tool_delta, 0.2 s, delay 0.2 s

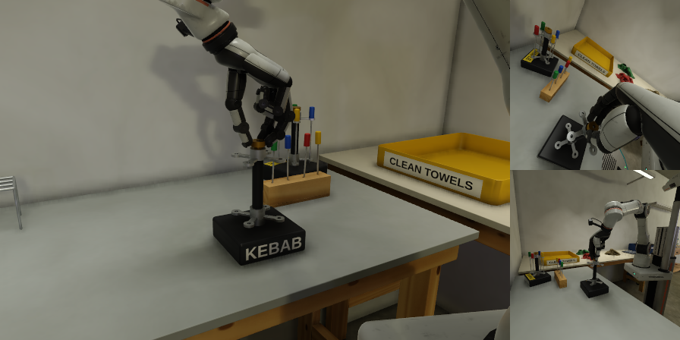R 5 184 821, 0 100 1, 92 0 39, 18, tips 21 46 176, 34 83 177, 8 88 178, -15 61 80, -31 59 72. Camera 417, 0 30 96, 100 -1 0

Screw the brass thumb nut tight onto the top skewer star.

R495500501500499524485t504521494i498491497m499485494r500500500l501499500
